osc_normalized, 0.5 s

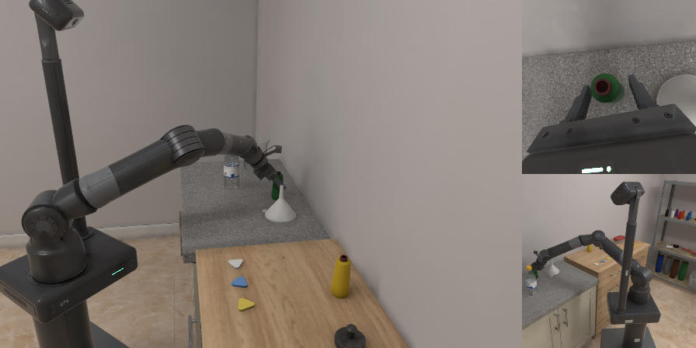R 322 789 896, 35 54 -77, 84 -55 -1, 68. Camera 1120 -534 1579, -51 77 -39, 83 56 3

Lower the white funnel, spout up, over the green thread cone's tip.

[-0.064, -0.314, 0.474, 0.005, -0.002, -0.080, -0.24]
